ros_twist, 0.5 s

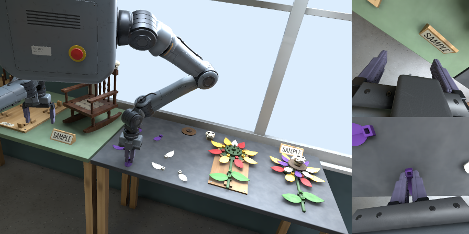R 97 -232 18, 0 0 -100, -27 -96 0, 13. L 250 170 123, 0 0 -100, 0 -100 0, 94. Base. Camera -874 -181 739, 87 -21 -45, -17 -98 13

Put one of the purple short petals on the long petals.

right_twist: {linear: {x: 0.003, y: -0.122, z: 0.045}, angular: {x: 0.00, y: 0.00, z: -0.04}}
right_gripper: {position: 0.008}
left_twist: {linear: {x: 0.000, y: 0.000, z: 0.000}, angular: {x: 0.00, y: 0.00, z: 0.00}}
left_gripper: {position: 0.094}
cmd_vel: {linear: {x: 0.000, y: 0.000}, angular: {z: 0.000}}
